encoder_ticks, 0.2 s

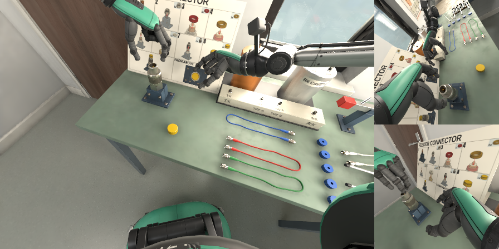R joints 143 65 -147 118 104 -6 55, 540 -131 126, 0 78 -63, 100 -1 -2, 45, tips 15 6 124, 15 87 125, 6 44 74, -10 40 66, -22 39 59. L joints 107 25 -83 68 119 -76 -52, 581 13 180, -1 0 -100, 9 100 0, 58, tips 15 -10 125, 24 -83 125, 6 -83 125, -10 -40 66, -21 -39 60. Torso joints 157. Base. Camera 179 -15 422, 53 -13 -84, -17 -98 4
3677,2782,381,3392,3234,1977,2678,45,15,6,124,15,87,125,6,44,74,-10,40,66,-22,39,59,3264,2332,1107,2826,3402,1181,1452,58,15,-10,125,24,-83,125,6,-83,125,-10,-40,66,-21,-39,60,157,0,0,2048

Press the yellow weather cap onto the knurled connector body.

3724,2828,390,3417,3113,1898,2778,45,15,6,124,15,88,125,7,43,73,-10,40,66,-21,39,59,3270,2335,1110,2832,3403,1180,1455,58,16,-10,125,24,-83,125,6,-83,125,-10,-40,66,-21,-39,60,157,1,0,2048
